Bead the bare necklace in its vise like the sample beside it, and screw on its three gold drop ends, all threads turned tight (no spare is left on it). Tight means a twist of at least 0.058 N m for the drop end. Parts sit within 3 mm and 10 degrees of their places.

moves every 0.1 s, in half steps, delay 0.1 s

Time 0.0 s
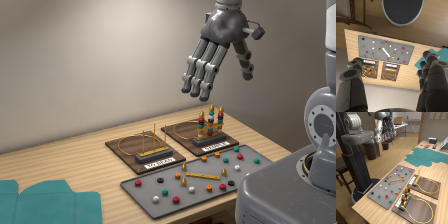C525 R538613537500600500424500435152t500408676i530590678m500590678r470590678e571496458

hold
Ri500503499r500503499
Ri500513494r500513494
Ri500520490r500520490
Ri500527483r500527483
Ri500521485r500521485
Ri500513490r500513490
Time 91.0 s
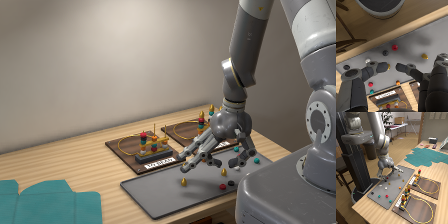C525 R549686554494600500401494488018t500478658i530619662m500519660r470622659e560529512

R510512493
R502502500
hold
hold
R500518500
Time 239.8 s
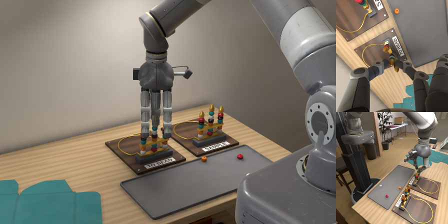C525 R496662585500600500505500400013t500481676i530622659m500517678r470625657e546541517

Rt500501499i500502498m500497499
Rt500504498i500499500m500493497r500497503
Ri500495504m500492497r500493506
R500500500500518500500t500506498i500494505m500492497r500492507
R500500500500544500500i500496503r500492506
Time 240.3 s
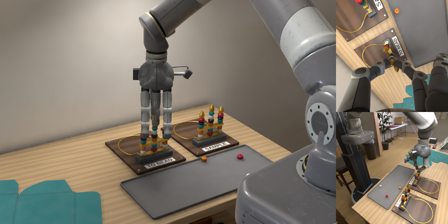C525 R496662585500600500500500400011t500482676i530615666m500515678r470619662e546541516

R500500500500570500500i500498502r500493505e475496486
R498500500500592500500i500498501r500494504
R498500500500604500500i500498501r500493505
R500500500500608500500r500493505
R500500500500610500500
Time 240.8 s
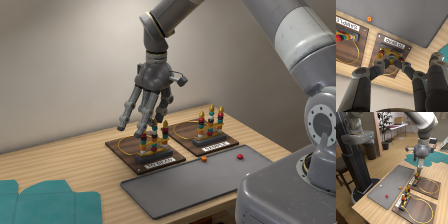C525 R496662584500600500423500436010t500482676i530607671m500516678r470608670e539541512

R500500502500610500500i500504497r500498501
R500500502500610500500
R500500502500610498500
R500500502500610498500r500499501
R502500502500610500500e465508478
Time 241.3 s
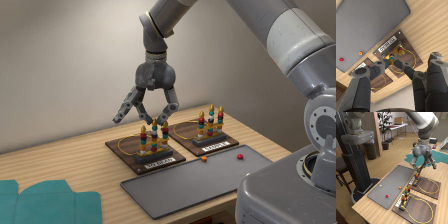C525 R496662585500600500407500538010t500482676i530606672m500516678r470606671e530542508

R502500502500610500500
R502500502500610500500r500502499
R502500502500610500500
R504500500500610498500t500505498r500504497
R502500500500610498500
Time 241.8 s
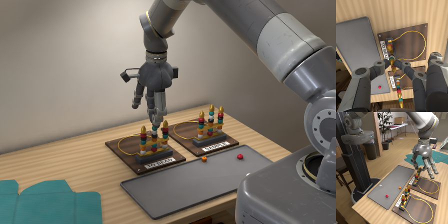C525 R496662585500600500489500599010t500482676i530606672m500515678r470608670e521545502

R502502500500610500500
R502502498500610500500
R502500500500610500500
R502502500500610500500e462528476
R502502500500610500500
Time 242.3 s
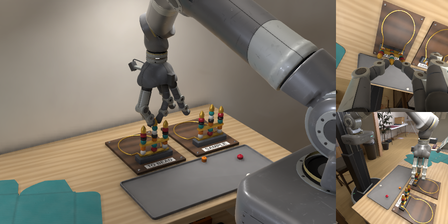C525 R497662585499600500582501557009t500482676i530606672m500514678r470605672e512551497

R500500500500610498500
R500502500500610498500
R500502500500610500500
R500500500500610500500
R500502500500608500500
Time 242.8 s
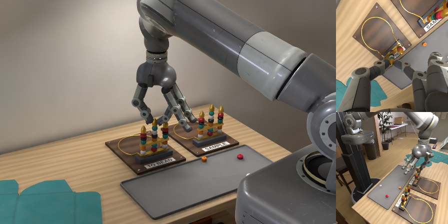C525 R496662585500600500589500455009t500482676i530606672m500514678r470605672e504559492

R500502500500606500500
R500500500500596500500
R500500500500576498500
R500502500500548498500
R500502500500520500500
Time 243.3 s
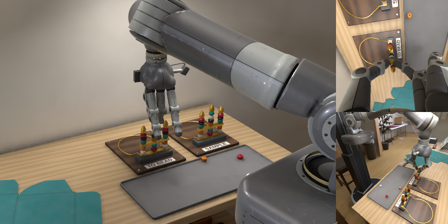C525 R496662585500600500531500405009t500482675i530606672m500515678r470605672e500567490

R502500500
Rt500504499m500495498r500506496
Rt500503499i500507495m500497499r500508494
Rt500501500i500504498m500498500r500504498
Rt500501500i500500501m500499500r500498501
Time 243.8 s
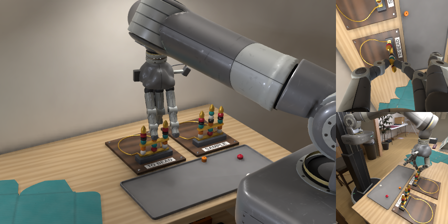C525 R496662585500600500529500404010t500482676i530608670m500515678r470607671e500567490

R500498500500486500500t500499500m500501500
R500498500500462500500t500497500m500503500r500497502e504492502
R502498500500436500500r500497502
R500498500500412500500i500501499r500499501
R500496500500398500500r500502499
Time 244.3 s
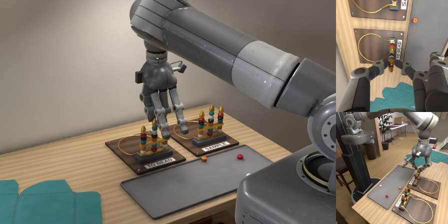C525 R496662585500600500569500428016t500479676i530606672m500518678r470603673e502562491

R500498502500392500500i500510493m500501500r500512492
R500500500500390500500i500513490r500509494
R500500500500390500500i500511491m500501500r500512491
R500498500500390500500i500508493r500506495e525472514
R500498500500390502500i500510492r500505495
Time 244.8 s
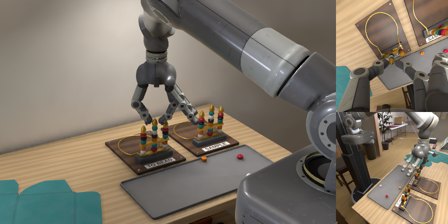C525 R497662585500600500597500526017t500479676i530616665m500519678r470616664e509553495

R500500500500390500500r500505496
R500500500500390500500i500505496
R498498500498390500500i500502498
R500498500500390500500r500505495
R500500500500390500500i500502498r500504496
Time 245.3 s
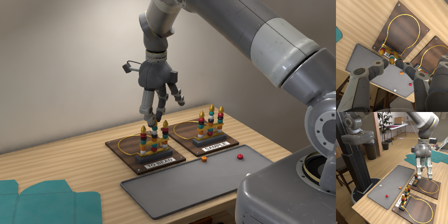C525 R496662585500600500523500597017t500479676i530622659m500519678r470621661e518546500

R500500500500390500500r500505496e527486518
R500500500500390500500r500505496
R500500500500390500500r500504496
R500498500500390500500
R502500500500390500500r500502498
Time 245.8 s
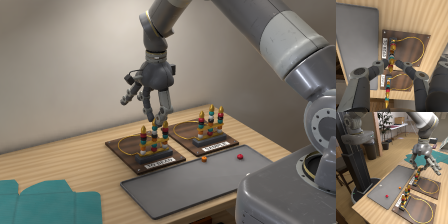C525 R496662585500600500425500567017t500479676i530623659m500519678r470622659e527542506

R500500500500390500500r500504496
R500500500500390500500
R500500500500390500500e525498514
R500500498500390500500r500503498
R500500498500390498500
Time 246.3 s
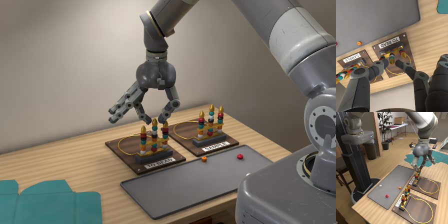C525 R496662585500600500406500466017t500479676i530623659m500519678r470623659e536540510

R502500500500390498500
R502500500498392500500
R500500500498394500500
R500502500500402500500
R500504500500422500500
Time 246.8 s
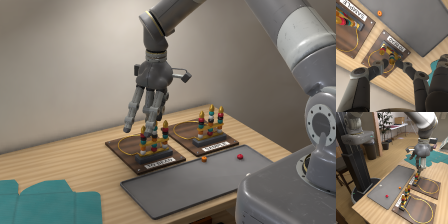C525 R496662585500600500481500402017t500479676i530623659m500519678r470625657e544541515

R500504500500446500500
R500502500500474502500
hold
R500500500500502500500
R500500500
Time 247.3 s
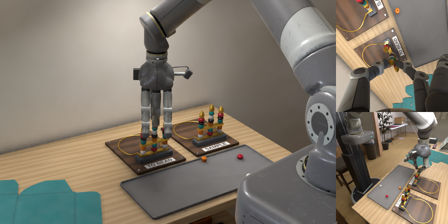C525 R496662585500600500506500400017t500479676i530623659m500519678r470625657e546541517

Rt500505500i500502498m500495500
hold
Rt500505500m500494500
Rt500502499i500502498m500497499
Rt500504498i500499500m500493497r500496504
Rt500505498i500496503m500492496r500493506
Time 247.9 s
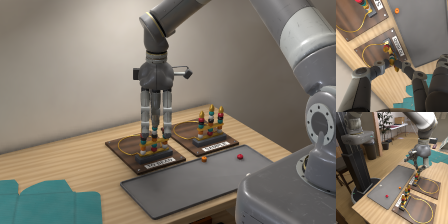C525 R496662585500600500505500400012t500481676i530622660m500516679r470625657e546541517

R500500500500510500500t500506498i500494505m500491497r500493506
R500500500500532500500i500496503r500492506
R500500500500558500500i500498502r500492506
R500500500500584500500i500498501r500492506
R500500500500600500500i500498501r500492505
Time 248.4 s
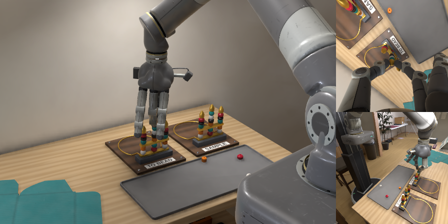C525 R496662585500600500472500404010t500482676i530613667m500516679r470613666e543541515

R500500500500608500500e465498480
R500500500500610500500r500496503
R500500500500610498500i500504497r500495503
R500500502500610498500r500496502
R500500502500610500500r500499500
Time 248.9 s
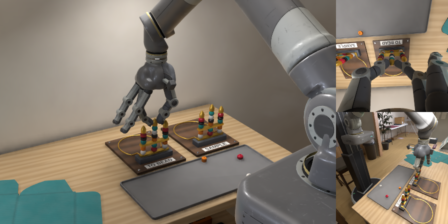C525 R496662585500600500403500477010t500482676i530606672m500516679r470604672e534541510

R500500502500610500500r500499500
R502500502500610500500r500497501
R502500502500610500500
R502500502500610500500
R502500502500610498500e465512478
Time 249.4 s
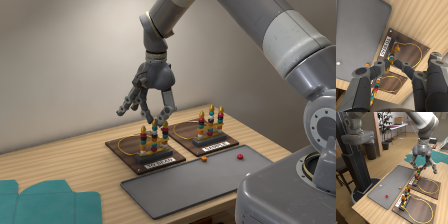C525 R496662585500600500433500574010t500482676i530606672m500516679r470600674e526543505

R502500500500610498500
R502500500500610500500
R504500500500610500500
R504500500500610500500e462520476
R502500500500610498500
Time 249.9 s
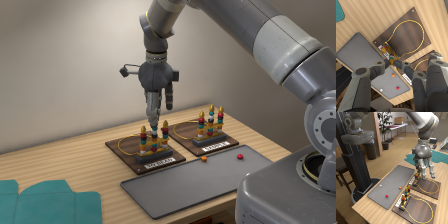C525 R496662585500600500533501594010t500482676i530606672m500515679r470600674e516548500

R502500498500610498500
R502500498500610500500
R502500498500610500500
R502500498500610500500
R500500500500610500500
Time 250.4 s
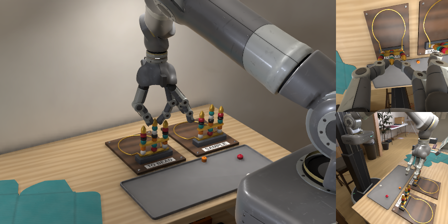C525 R496662585500600500599500515010t500482676i530606672m500515678r470600674e508554494

R500502500500610498500
R500500498500610498500
R500500500500608500500e475538484
R500502500500600500500
R500500500500582500500
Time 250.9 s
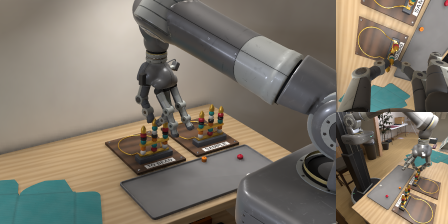C525 R496662585500600500562500422010t500482676i530606672m500515678r470600674e501564490

R500500500500560500500
R500500500500530500500
R500500500500508500500
hold
hold
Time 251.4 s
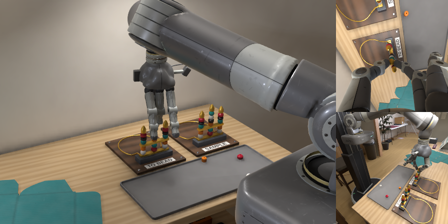C525 R496662585500600500529500404010t500482676i530606672m500515678r470600674e499567489

R500498500t500504499i500504498m500495498
R500496500500492500500t500501500i500501499m500498500
R500496500500454500500t500499500i500499500m500501500
R502496500500414500500t500498500i500497502m500502500
R502496502500396500500t500496500i500500501m500504500
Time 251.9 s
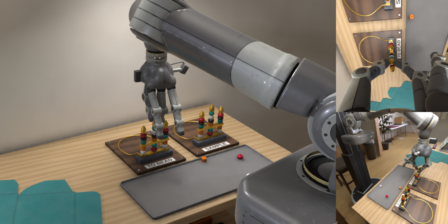C525 R496661585500600500560500420012t500481676i530606671m500516679r470600674e501563491

R502498502500394500500t500495500i500502499m500506500r500502499e521468511
R500498500502394500500i500510493r500513493
R500500500500394500500i500512491m500503499r500518489
R500500500500394500500i500509494r500516489
R502500502500394500500i500505496r500512491
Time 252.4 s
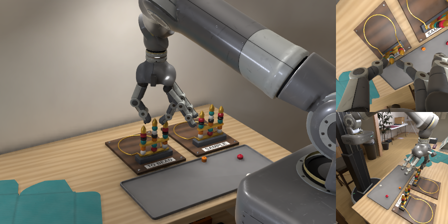C525 R497661585500600500599500511022t500476676i530615665m500521678r470616664e508554495

R500498500500394500500i500506495r500508494
R498498500500394500500i500508493
R500500500500396500500r500501498e525480516
R500500500500396500500r500502498
R500500498498394500500i500502498r500504496
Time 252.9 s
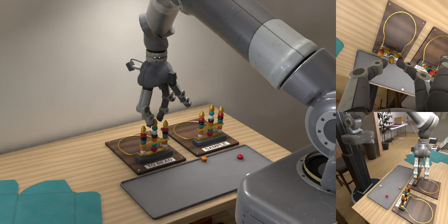C525 R496661585500600501542499591023t500476676i530624658m500522678r470621660e516547499

R500498500498394500500
R500498502500396500500
R500500500500396500500
R500500498500394500500
R500500500500394500500e527490514
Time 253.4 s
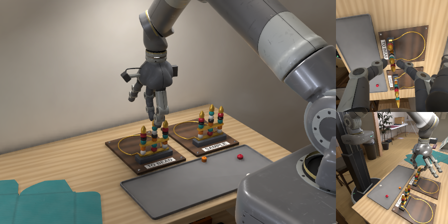C525 R496661585500600500443500582023t500476676i530625657m500522678r470622660e525542505

R502500500500396500500
R500500498500396500500
R500504500500394500500
R500512500498402500500
R500512500498440500500
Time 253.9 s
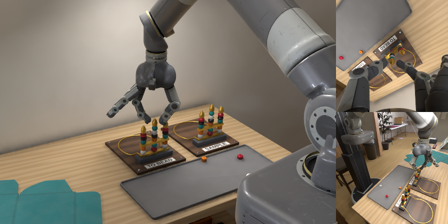C525 R496662585500600500400500496023t500476676i530625657m500522678r470622660e534541510

R500508500500480500500
hold
hold
R500500500
hold
Rt500506499m500496500r500503497
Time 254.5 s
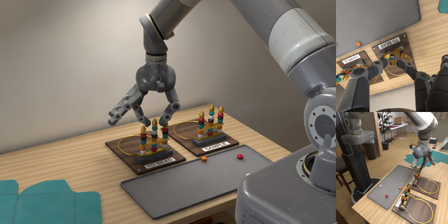C525 R496664585500600500401500487023t500476676i530625657m500522678r470622660e534541510

hold
Rt500506499m500496500
Rt500505500m500495500
Rt500499500
Rt500502499m500496499r500503497
Rt500508497i500495505m500488495r500501499
